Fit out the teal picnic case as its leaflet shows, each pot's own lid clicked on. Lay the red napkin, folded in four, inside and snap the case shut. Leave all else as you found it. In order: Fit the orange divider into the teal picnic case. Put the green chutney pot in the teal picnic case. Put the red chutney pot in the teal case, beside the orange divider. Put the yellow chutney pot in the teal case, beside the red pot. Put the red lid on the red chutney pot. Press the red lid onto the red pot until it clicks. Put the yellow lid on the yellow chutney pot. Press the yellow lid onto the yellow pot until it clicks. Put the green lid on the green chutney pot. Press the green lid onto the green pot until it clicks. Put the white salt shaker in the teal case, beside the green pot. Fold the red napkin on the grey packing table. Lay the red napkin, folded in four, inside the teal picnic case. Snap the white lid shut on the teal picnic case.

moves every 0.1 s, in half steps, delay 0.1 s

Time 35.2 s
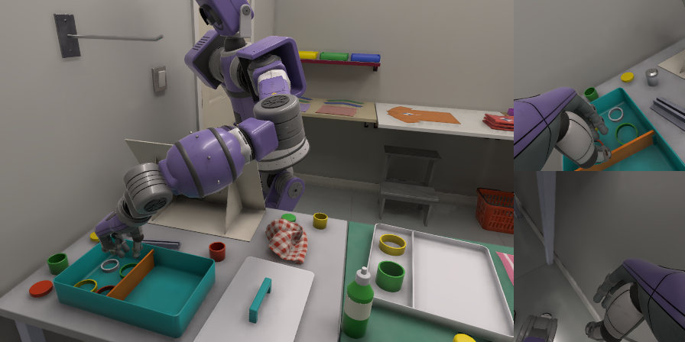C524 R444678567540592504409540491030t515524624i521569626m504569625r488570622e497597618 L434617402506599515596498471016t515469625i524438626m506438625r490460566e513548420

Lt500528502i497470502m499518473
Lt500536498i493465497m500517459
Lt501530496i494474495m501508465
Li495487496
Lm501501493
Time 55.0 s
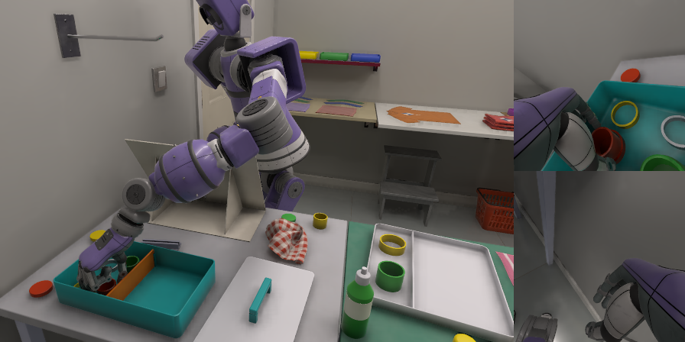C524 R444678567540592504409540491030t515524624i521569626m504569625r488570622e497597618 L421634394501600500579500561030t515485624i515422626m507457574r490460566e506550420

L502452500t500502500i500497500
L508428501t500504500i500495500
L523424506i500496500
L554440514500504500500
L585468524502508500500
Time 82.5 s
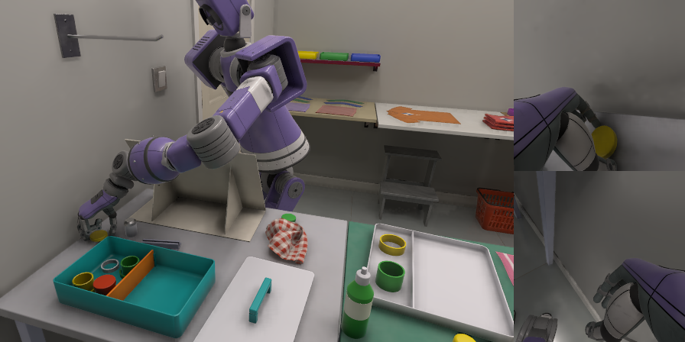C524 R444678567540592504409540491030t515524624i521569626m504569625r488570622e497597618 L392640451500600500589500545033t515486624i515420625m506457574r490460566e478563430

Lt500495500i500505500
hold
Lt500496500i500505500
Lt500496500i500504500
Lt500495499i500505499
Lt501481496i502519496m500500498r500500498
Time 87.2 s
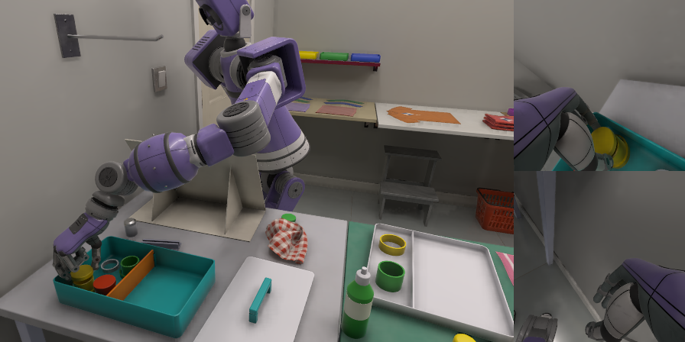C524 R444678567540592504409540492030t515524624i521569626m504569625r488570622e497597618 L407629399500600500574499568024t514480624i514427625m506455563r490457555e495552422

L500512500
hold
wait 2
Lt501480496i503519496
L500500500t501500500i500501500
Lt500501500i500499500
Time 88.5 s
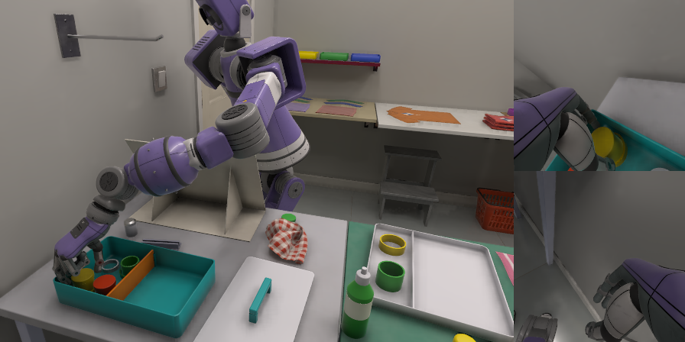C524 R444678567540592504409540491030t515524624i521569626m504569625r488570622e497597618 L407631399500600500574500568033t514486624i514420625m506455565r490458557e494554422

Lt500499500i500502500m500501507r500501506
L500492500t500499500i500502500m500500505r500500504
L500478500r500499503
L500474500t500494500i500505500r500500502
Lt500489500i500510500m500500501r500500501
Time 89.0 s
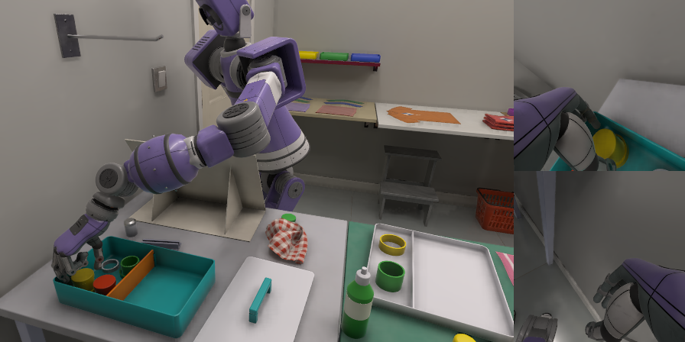C524 R444678567540592504409540491030t515524624i521569626m504569625r488570622e497597618 L407628399500600500574500568032t515486624i515421625m506457574r490460565e495553422

Lt500489500i500512500
L500500500t500490500i500510500
Lt501492498i502508498m500500499r500500499
Lt500501500i500501500m500499500r500499500
Lt500500499i500501500r500500501
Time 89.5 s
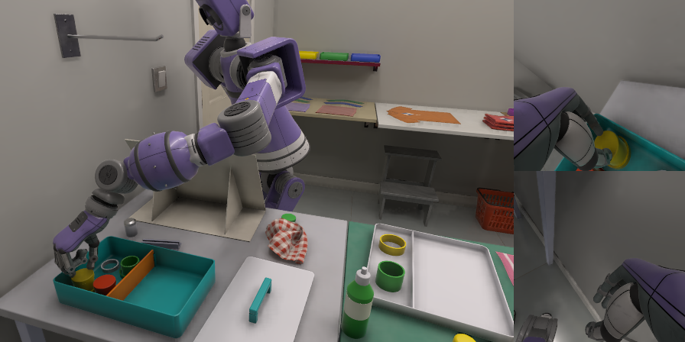C524 R444678567540592504409540491030t515524624i521569626m504569625r488570622e497597618 L407627399500600500574500568010t515471624i516436624m506457574r490460566e496552421

Lt501487497i501512497m500500499r500500499
Lt500500501i500500501m500500501r500501500
Lt500498500i500502500m500500501
Lt501490497i502510497m500500498r500500498
Lt499502501i499498501m499500500r500499500
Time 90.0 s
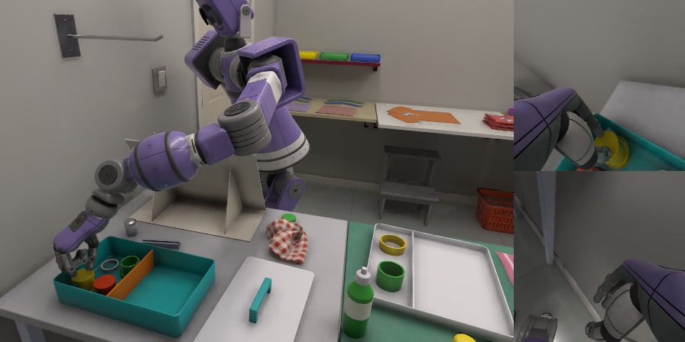C524 R444678567540592504409540491030t515524624i521569626m504569625r488570622e497597618 L407627399500600500574500568002t516466623i516442624m506456574r490460565e496552421

L500504500t499505502m500500501
L503510496
L503516496r500500501
L505520497i499497500
L504526499t500502500
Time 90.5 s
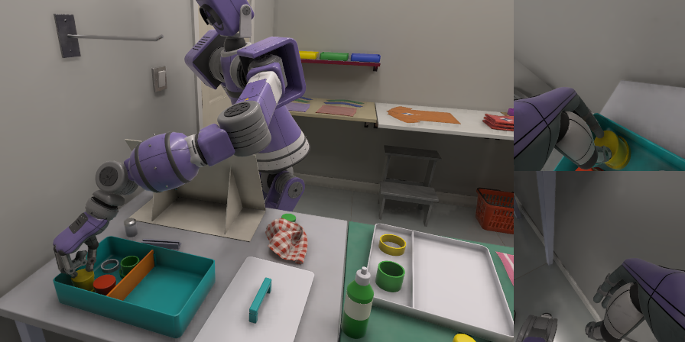C524 R444678568540592504409540491030t515524624i521569626m504569625r488570622e497597618 L407628399499600500574500567007t515470625i515439625m506456575r490459566e495553422

L504530499i499495500
L504532499e493506503
Li499495501
L504520499i499494502
L504498499t501498500i500498501m500500499
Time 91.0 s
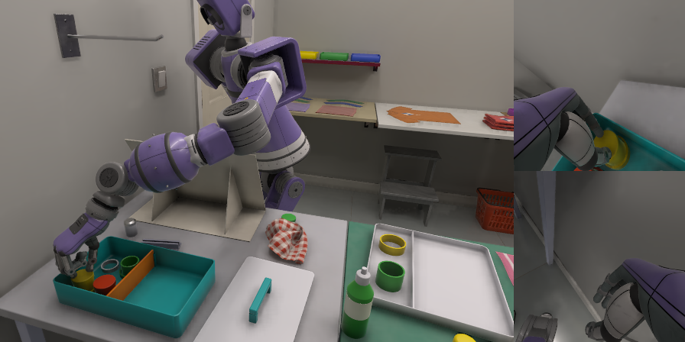C524 R444678568540592504409540491030t515524624i521569626m504569625r488570622e497597618 L407628399499600501574500568008t515470624i515438624m506456575r490459566e495552422

L505488497t501494499i501504499m500500497r500500498
L503488496t501493498i501507498r500500497
Lt499503501i499498501m500500501r500501500
L500496502m500500502r500500502
Li499495501r500500502
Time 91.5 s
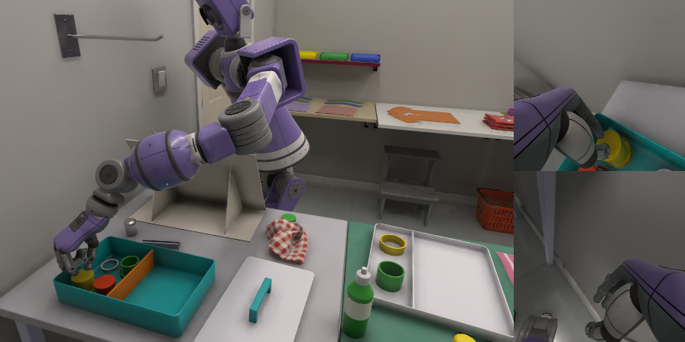C524 R444678567540592504409540491030t515524624i521569626m504569625r488570622e497597618 L408627398500600500574500568007t515469624i515437625m507456574r490460565e496551421

L500488500t500502500
L500466500
L518454501500502500500t500504500i500495500
L550458505500504500500t500510500i500490500
L582472509500508500500t500515500i500485500
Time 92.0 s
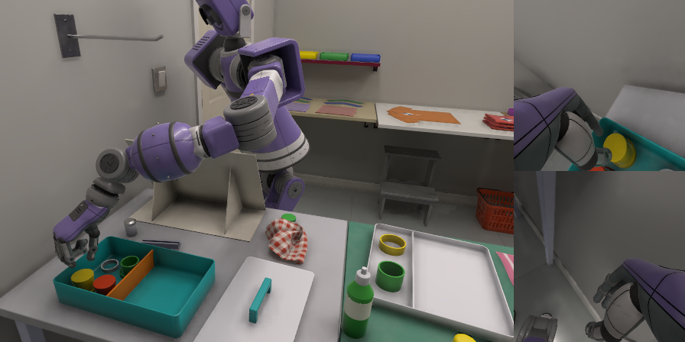C524 R444678567540592504409540491030t515524624i521569626m504569625r488570622e497597618 L410620399500600500574500567013t515473624i515434625m507456574r490460566e499549420

L601488513500510500500t500516500i500484500
L613500515502510500500
L617502516502510498500i500495500
L613502515500510498500
L613502515500510500500
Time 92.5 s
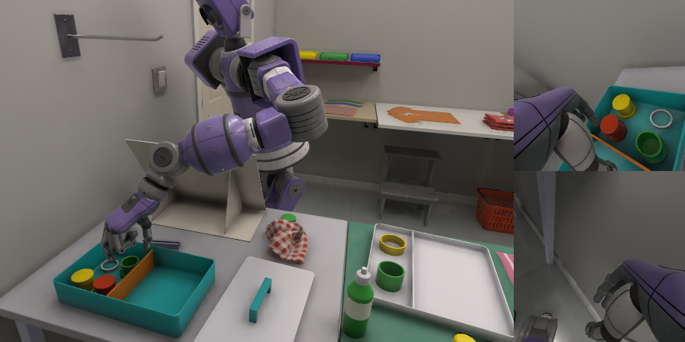C524 R444678567540592504409540491030t515524624i521569626m504569625r488570622e497597618 L437617402500600500580500561039t515490624i515416625m507456574r490460566e525543421

L613502515502510500500
L617502516502512498500
L615504516502512498500e589468547
L613504513500510500500
L611502515500510500500
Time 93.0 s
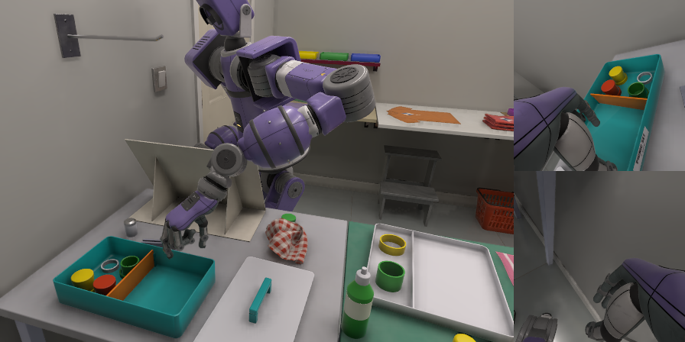C524 R444678567540592504409540491030t515524624i521569626m504569625r488570622e497596618 L470617406500600500586501552039t515490624i515416625m507456574r490460566e555533434

L613504517502510498500
L607502514502510500500
L603502513500510500500
L592502511500508498500
L572500508500506498500e456410494
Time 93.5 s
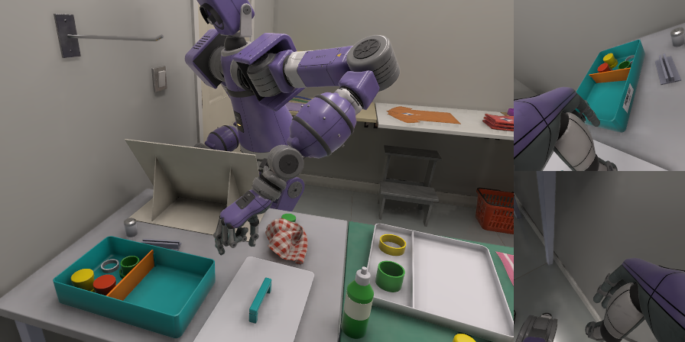C524 R444678567540592504409540491030t515524624i521569626m504569625r488570622e497596618 L495618410500600500589500545039t515490624i515416625m507456574r490460566e565521444

L548502505e443426479
L538504505500504500500e451450480
L538502505500504500500e469468490
L539502507502504500500e478478496
L547500509502504500500e482480499
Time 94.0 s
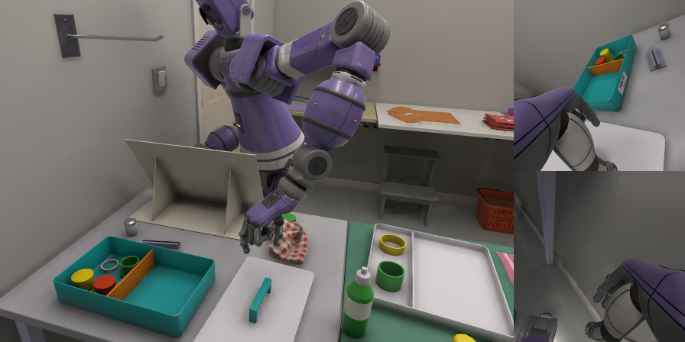C524 R444678567540592504409540492030t515524624i521569626m504569625r488570622e497597618 L507618412500600500591500541039t515490624i515416625m507456574r490460566e555504442

L574502518500510500500
L596502532500518498500
L601502548500526498500
L590502562500532500500
L567502574502536500500
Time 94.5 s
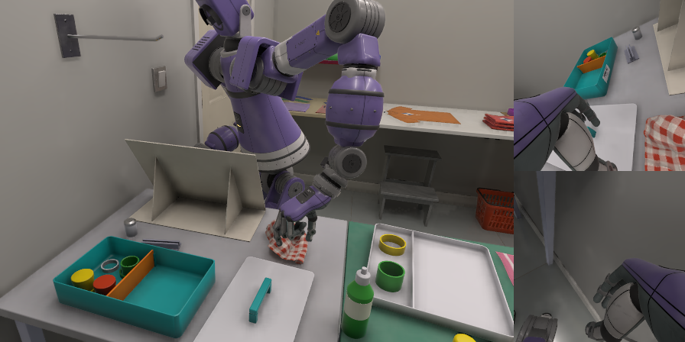C524 R444678567540592504409540491030t515524624i521569626m504569625r488570622e497597618 L528618420500600499596500527039t515490624i515416625m507456574r490460566e551500442

L544502578502538500500
L526502580500540498500
L511502581500540498500
L498500583502540500500
L493500582502538500500
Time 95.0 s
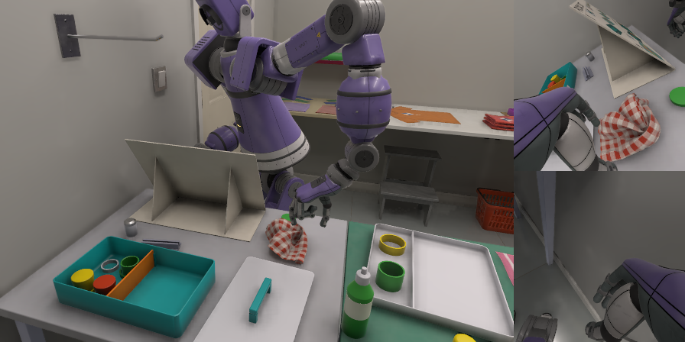C524 R444678567540592504409540491030t515524624i521569626m504569625r488570622e497597618 L537618440500600499600500493039t515490624i515416625m507456574r490460566e551499443

L486500583500540500500
L484500584500540500500
L482500582502538500500
L482500582502538498500
L482502582502540498500
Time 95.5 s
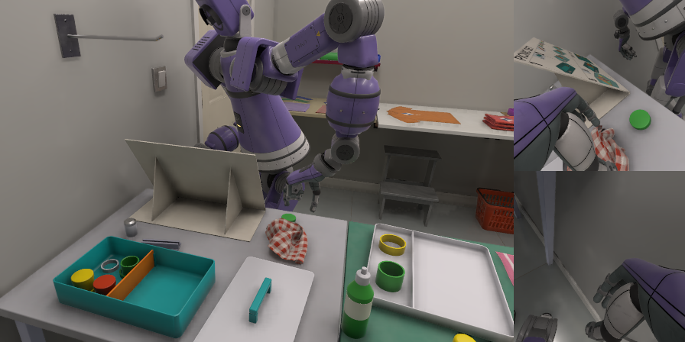C524 R444678567540592504409540491030t515524624i521569626m504569625r488570622e497597618 L533618462500600500591500458039t515490624i515416625m507456574r490460566e551497443

L483512578500538500500
L485534570500534500500
L488552555502526500500
L494554529502514500500
L498542512
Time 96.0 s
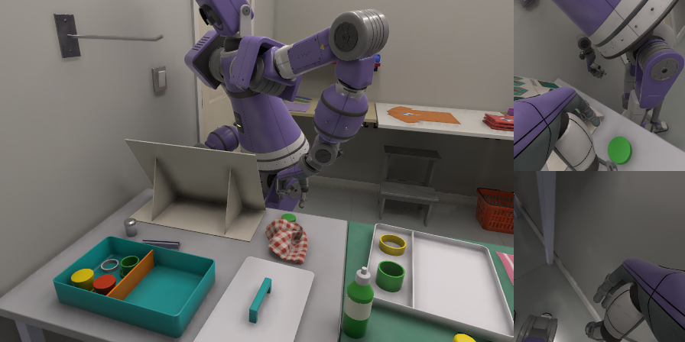C524 R444678567540592504409540492030t515524624i521569626m504569625r488570622e497597618 L529627480500600500575500434039t515490624i515416625m507456574r490460566e555510439

L500522502
hold
hold
L500512500
L498526500t500497500i500503500
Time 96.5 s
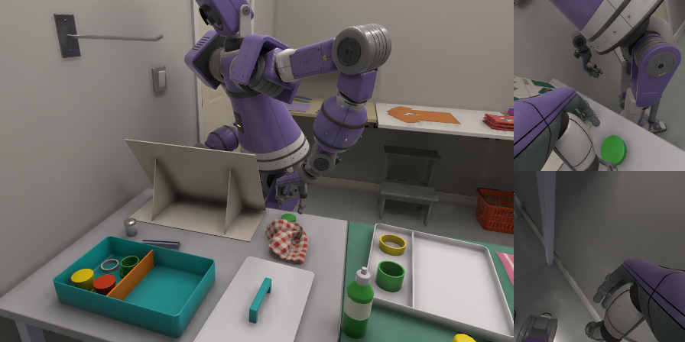C524 R444678567540592504409540491030t515524624i521569626m504569625r488570622e497597618 L529630480500600500575500434039t515490624i515416625m507456574r490460566e556513439

L498536500t500494500i500505500m500500499
L500534498t500498500i500502500m500501500
L500532500t500495500i500504500
L500526500t500501500i500499500
L500514500i500499500
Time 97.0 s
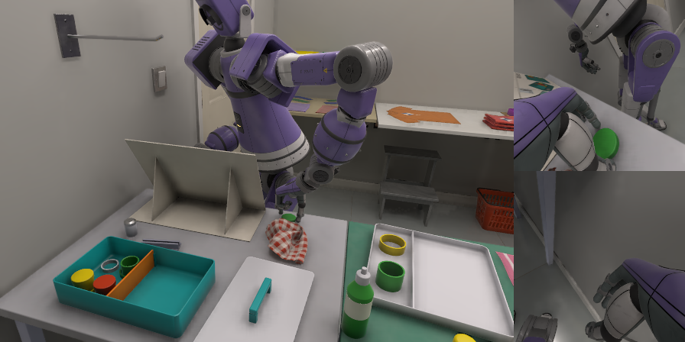C524 R444678567540592504409540491030t515524624i521569626m504569625r488570622e497597618 L529639480500600500575500434031t515485624i515421625m507457574r490460566e557521437

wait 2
Lt500497500i500503500
Lt500495500i500505500
Li500505500
Lt500496500i500505500
Lt500496500i500505500
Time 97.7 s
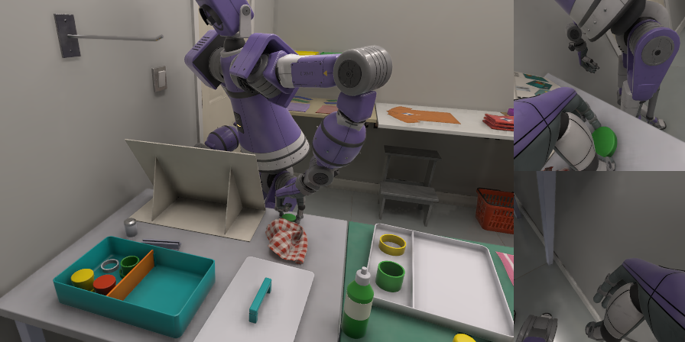C524 R444678567540592504409540491030t515524624i521569626m504569625r488570622e497597618 L529640480500600500575500434028t515483624i515423625m507457574r490460566e557523437

Lt500499500i500501500
Lt501486497i501514497m500500498r500500498
Lt502472492i503527492m500500497r500500497
Lt503463487i505536487m500500497r500500497
Lm500500497r500500497
Lt504463487i505538486m500500497r500500497
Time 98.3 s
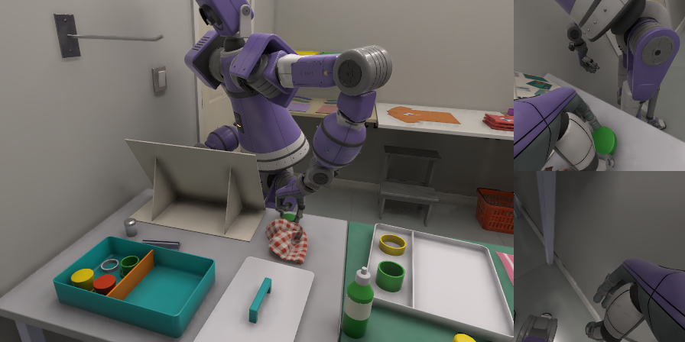C524 R444678567540592504409540491030t515524624i521569626m504569625r488570622e497597618 L529640480500600500575500434023t514479624i517426625m507457571r490460563e557523437

Li502538485m500500497r500500497
Lm500500497r500500497
L500496500
L500478500m500500497r500499497
L500454500
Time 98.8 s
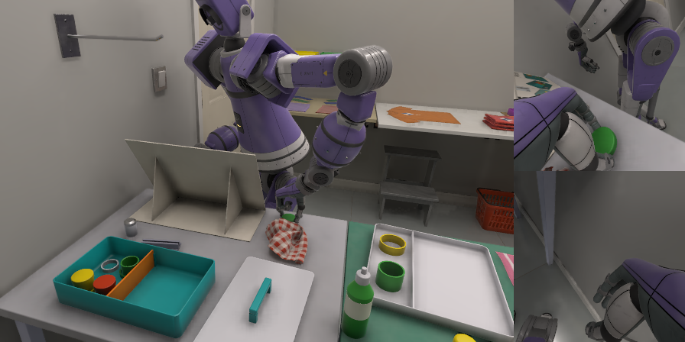C524 R444678567540592504409540492030t515524624i521569626m504569625r488570622e497597618 L529639480500600500575500434023t515480624i514426625m507457567r490460559e557523437

L501432496m500500497
L498418487500496500500m500499498r500499499
L492428458500484500500
L485446428500474500500
L482470403500466500500
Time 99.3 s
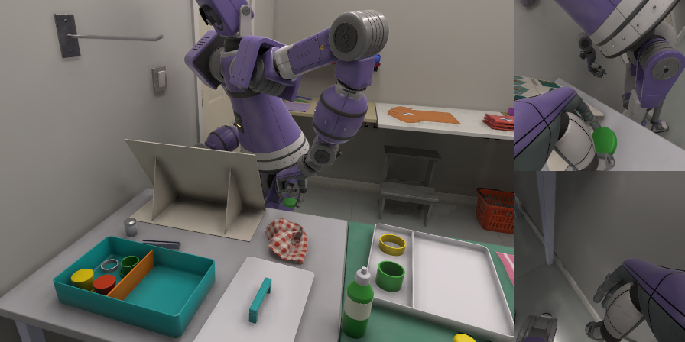C524 R444678567540592504409540491030t515524624i521569626m504569625r488570622e497597618 L528622474500600500579500439023t515480624i514427625m507456563r490458556e551501441

L480484392500462500500
L478490392500460500500
L476492392500460502500
L470492392500460502500
L461494397498460502500
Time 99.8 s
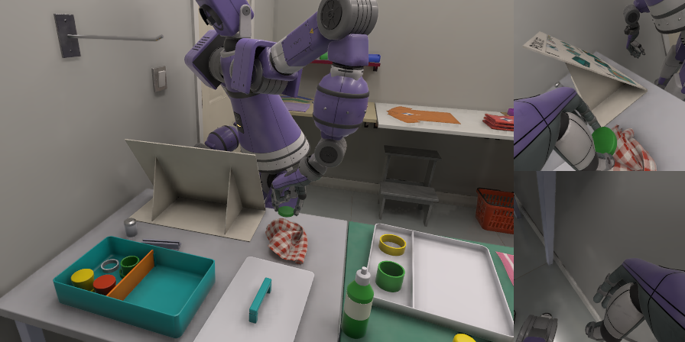C524 R444678567540592504409540491030t515524624i521569626m504569625r488570622e497597618 L522618447500600501595500469024t515480624i514427625m507456563r490458556e546497440

L447496406498460500500
L431498412498462500500
L418500427498466500500
L405502441498468500500t502463487m500499499r500499499
L396504458500470502500
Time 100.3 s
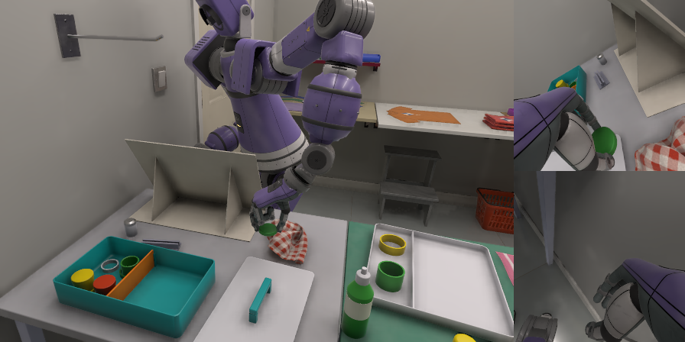C524 R444678567540592504409540492030t515524624i521569626m504569625r488570622e497597618 L508617427501600501600500498023t515480624i514427625m507456563r490458556e544498438

L392504469500474502500
L390506481498478500500
L386508489498482500500e543602486
L386508491500484500500
L389506485498482502500
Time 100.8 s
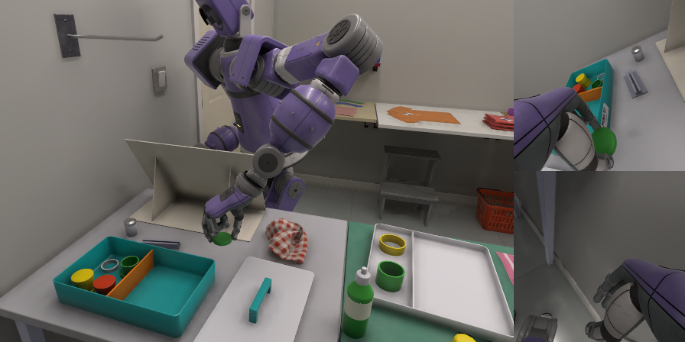C524 R444678567540592504409540491030t515524624i521569626m504569625r488570622e497597618 L477619419500600501598499521024t514480624i514427625m507455563r490457555e551520433

L388504487498482502500
L384506488498480502500
L388508487498482500500
L388508489500482500500
L396506490500482500500
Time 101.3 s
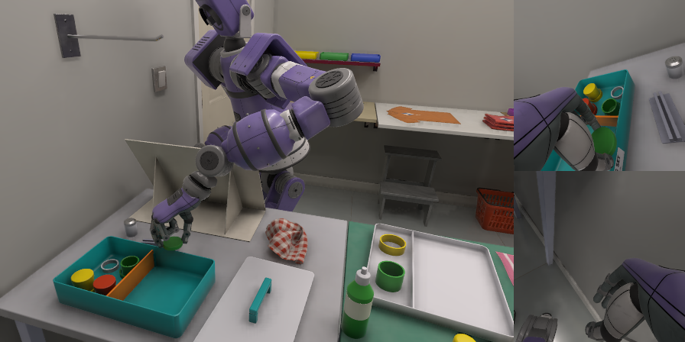C524 R444678567540592504409540492030t515524624i521569626m504569625r488570622e497597618 L451620416500600500593500536024t514480624i514427625m507455563r490457555e541538425

L408506491498484500500
L428506494498488500500
L450504497500492502500
L476502497
hold
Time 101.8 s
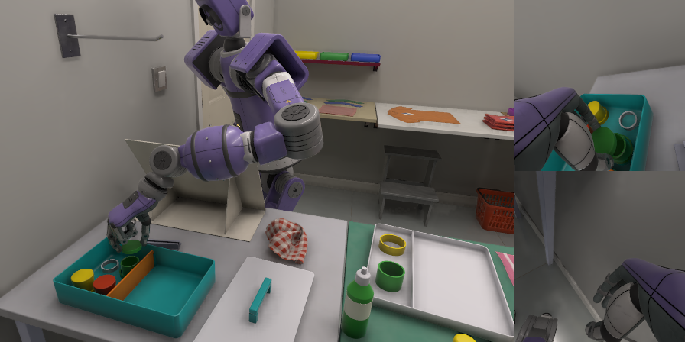C524 R444678567540592504409540491030t515524624i521569626m504569625r488570622e497597618 L428622414500600501588500548024t514480624i514427625m507455563r490457555e523554422

L500500500
hold
L500502500
L500516502
L499530504e490506500
L499536504
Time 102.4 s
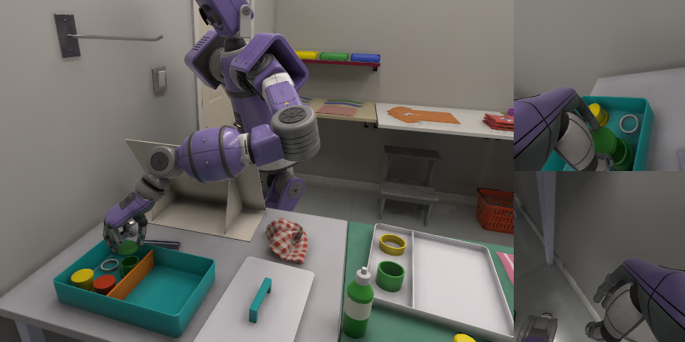C524 R444678567540592504409540491030t515524624i521569626m504569625r488570622e497597618 L428623414500600500588500548024t514480624i514427625m507455563r490457555e523555422

L498532502
L500530500
L500522500
hold
L500504500
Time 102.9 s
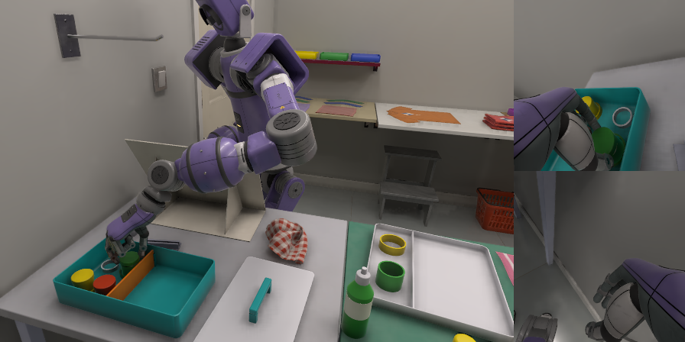C524 R444678567540592504409540491030t515524624i521569626m504569625r488570622e497597618 L428631414500600501588500548024t514480624i514427625m507455563r490457555e521557423

hold
hold
Lt502471491i505529491
Lt501490498i502510498
Lt500501500i500499500
Lt500501500
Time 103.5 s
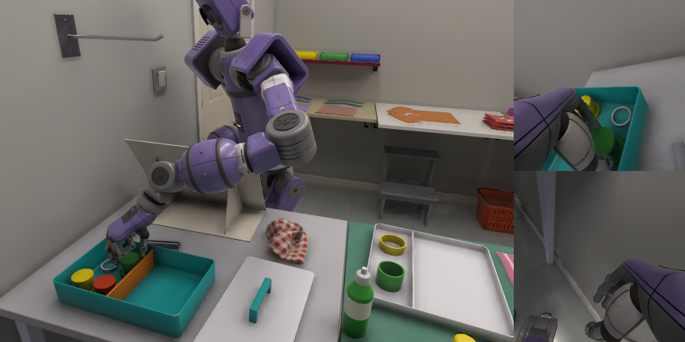C524 R444678567540592504409540491030t515524624i521569626m504569625r488570622e497597618 L428631414500600500588500548026t514481624i514425625m507455563r490457555e521558423

Lt500501500i499499500
Lt500502500i500498500
L500500500t500506500i500495500m500501502r500501502
Lt501506500i501494500m500501506r500501505
Lt501503500i501497500r500501505
Lt501500500i501501500m500500506r500501505
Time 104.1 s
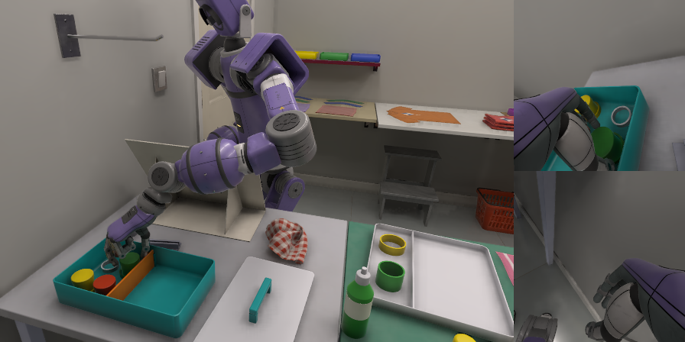C524 R444678567540592504409540491030t515524624i521569626m504569625r488570622e497597618 L428631414500600500588500548034t514487624i514420625m507456565r490458557e521558423

L500496500t501498500m500500506r500501505
L500486500r500501505
L500474500m500500503
L500480500r500501502
L500492500
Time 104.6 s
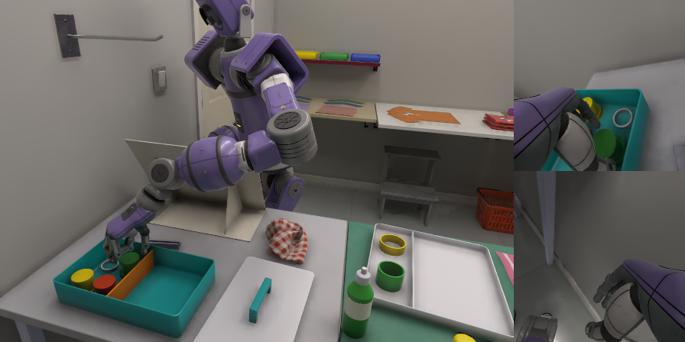C524 R444678567540592504409540491030t515524624i521569626m504569625r488570622e497597618 L428628414500600500588500548033t515486624i515421625m507456573r490459565e521556422

hold
Lt500498500i500502500
Lt500492500i500508500
Lt500488500i500512500
Lt500489500i500511500
Lt500498500i500503500
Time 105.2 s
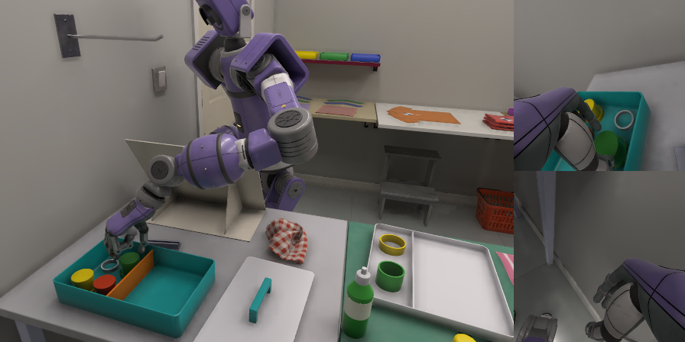C524 R444678567540592504409540491030t515524624i521569626m504569625r488570622e497597618 L428627414500600500588500547022t515479624i515428625m507456574r490460566e521556422

Lt501487497i502514497m500500498r500500498
Lt500498500i500503500m500500501r500499500
Lt500498501r500500501
Lt500494499i500505499m499500500r500500499
Lt500501501i500499501m499500500r500501500
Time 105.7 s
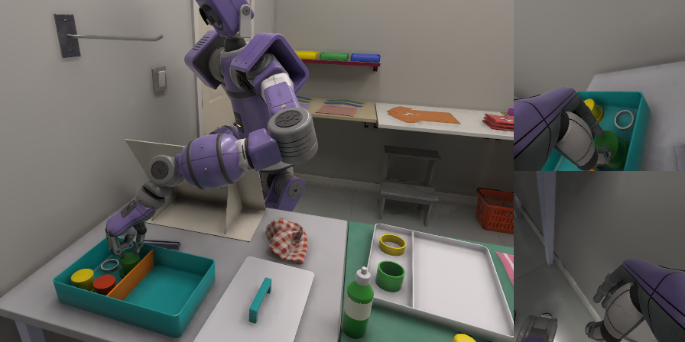C524 R444678567540592504409540491030t515524624i521569626m504569625r488570622e497597618 L428627414500600500588500548009t515470624i516437625m507456574r490460566e521556422

Lt500502500
L502506498i499495501m500500501r500500501
L503512496
L503518496
L502522498
